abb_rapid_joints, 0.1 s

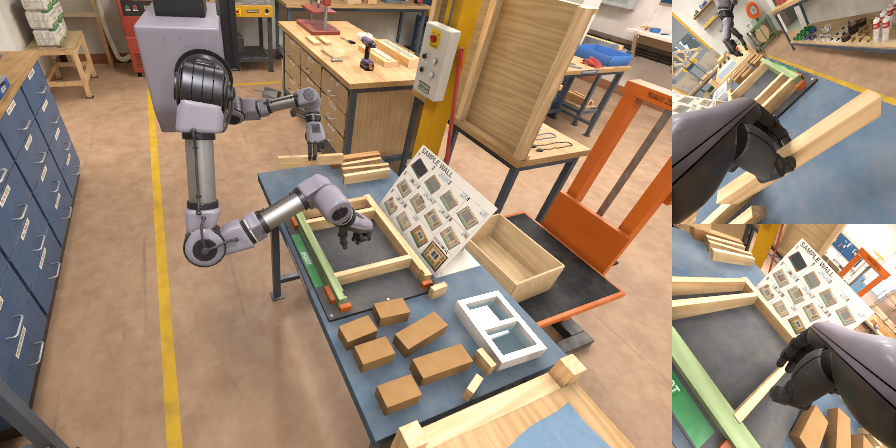R joints -12 25 127 35 -76 -13, 399 -291 160, 0 1 -100, 87 50 0, 28, tips 15 25 125, 22 68 125, 5 68 125, -11 40 66, -27 38 59. L joints 2 29 106 67 -98 -75, 384 304 114, 0 0 -100, 1 100 0, 14, tips 15 -33 124, 22 -62 125, 5 -62 125, -12 -43 56, -28 -40 51. Torso joints 615. Base. Camera 121 -1057 894, 22 74 -64, 97 -22 8
T_ROB_R: MoveAbsJ [-11.6,24.6,127.0,35.0,-76.1,-13.3], vmax, fine, tool0;
T_ROB_R: g_MoveTo 28.1;
T_ROB_R: Set_thumb [14.6,25.2,124.7];
T_ROB_R: Set_index [22.4,68.4,125.5];
T_ROB_R: Set_middle [5.0,68.3,125.2];
T_ROB_R: Set_ring [-11.3,40.1,65.7];
T_ROB_R: Set_little [-27.1,37.7,59.2];
T_ROB_L: MoveAbsJ [1.8,28.8,106.4,67.3,-98.3,-74.5], vmax, fine, tool0;
T_ROB_L: g_MoveTo 13.9;
T_ROB_L: Set_thumb [14.9,-32.7,123.8];
T_ROB_L: Set_index [21.7,-61.5,125.4];
T_ROB_L: Set_middle [5.0,-61.7,125.1];
T_ROB_L: Set_ring [-11.8,-43.1,55.9];
T_ROB_L: Set_little [-27.7,-40.0,50.8];
Set_torso [615.3];
Set_base [0.0,0.0,0.0];

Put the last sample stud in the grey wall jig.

T_ROB_R: Set_thumb [14.7,25.3,124.7];
T_ROB_R: Set_index [21.9,68.4,125.5];
T_ROB_R: Set_ring [-11.4,40.0,65.8];
T_ROB_R: Set_little [-27.2,37.8,59.1];
T_ROB_L: MoveAbsJ [1.7,28.8,106.6,67.3,-98.2,-74.4], vmax, fine, tool0;
T_ROB_L: g_MoveTo 0.0;
T_ROB_L: Set_thumb [17.8,-54.3,115.9];
T_ROB_L: Set_index [20.7,-49.2,121.3];
T_ROB_L: Set_middle [5.0,-51.9,120.8];
T_ROB_L: Set_ring [-11.7,-42.9,55.2];
T_ROB_L: Set_little [-27.4,-39.5,51.0];
Set_base [-6.3,-7.2,-5.8];
